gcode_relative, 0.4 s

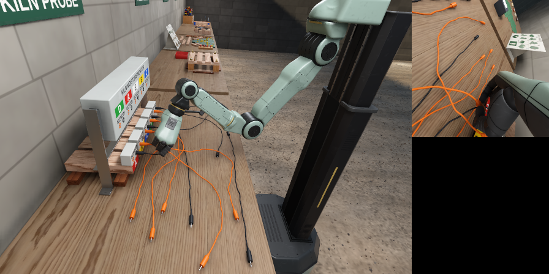R 680 202 93, 41 -30 -86, 13 95 -27, 1, tips 22 42 129, 24 69 131, 8 54 76, -13 52 68. Base. Camera 535 939 622, -3 -85 -53, -100 0 6

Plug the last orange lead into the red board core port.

G91 G1 X43.2 Y52.4 Z-12.8 A-0.3 B1.1 C6.8 S0.0
